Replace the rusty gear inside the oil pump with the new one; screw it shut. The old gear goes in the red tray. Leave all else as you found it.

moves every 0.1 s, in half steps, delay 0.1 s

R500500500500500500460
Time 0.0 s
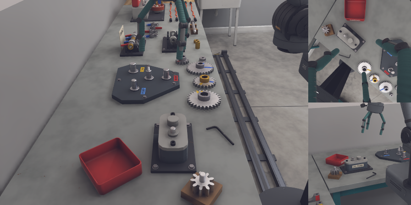C532 R507569422491598483402495518128e571490437

R501514494500516496460
R501534486503544490460
R502552478505564486460
R505562474508574485460
R505568474510580485460
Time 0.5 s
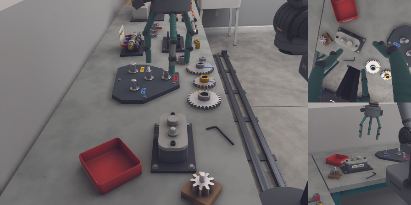C532 R507578419494599488414501551104e569491433

R505572474511582487460
R504570476511570491460
R504566478509554495460
R504556484504538498460
R501540490504524500460
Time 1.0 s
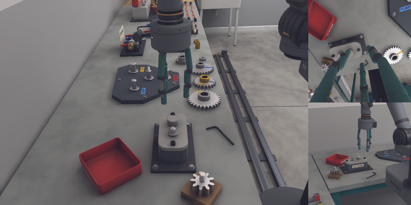C532 R509597413500600499462501592059e561495421

R501524494502514500468
R500512496
R500504498500502500500
hold
hold
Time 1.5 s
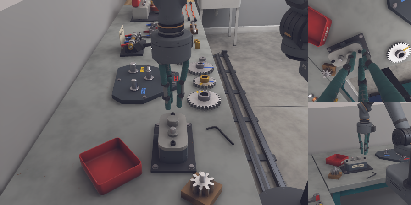C532 R509602411500600500471500596022e558497419

R500522500500496500500
R500542498500490500500
R500542498500490500500
R500530498500494500497
R500516500
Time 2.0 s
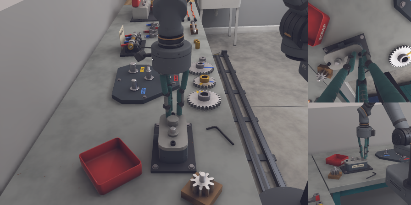C532 R509609411500600500466500594022e555499418

hold
hold
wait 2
R500502502502498500490
R500502502502496500490
R500502500500496500481
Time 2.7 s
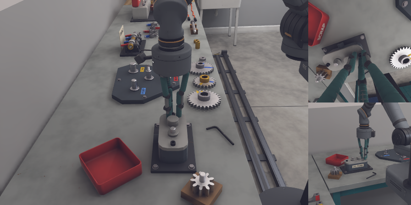C532 R509610411500600500465500594019e554500418

R500502502500494500500
R502502500500482500500
R502502500500466500500
R500502498500434500500
R500502498500402500500
